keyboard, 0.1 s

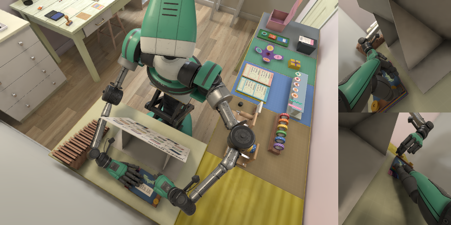R -163 965 163, 35 92 -15, 81 -38 -44, 30, tips 55 104 75, 27 143 97, 4 154 101, -17 145 97, -40 123 85. L 19 886 110, -5 99 12, 78 12 -62, 31, tips 15 -24 125, 24 -70 125, 6 -70 125, -10 -40 66, -21 -39 60. Base. Camera 1739, 5 87 49, 100 -5 0

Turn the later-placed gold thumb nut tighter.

R> x15 L> d1 s1
